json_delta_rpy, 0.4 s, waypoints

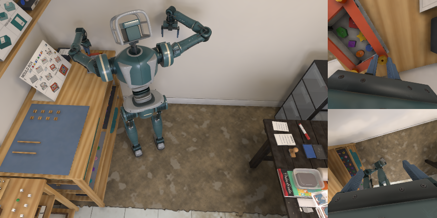R 331 -357 287, 1 1 -100, -39 -92 -1, 110. L 608 317 90, -1 0 -100, 81 59 -1, 25. Base. Camera -1105 201 1402, 55 -19 -81, -33 -94 0

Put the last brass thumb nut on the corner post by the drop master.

{"left": {"position": {"x": -0.2, "y": 0.2, "z": -10.1}, "grip": 0.00}}
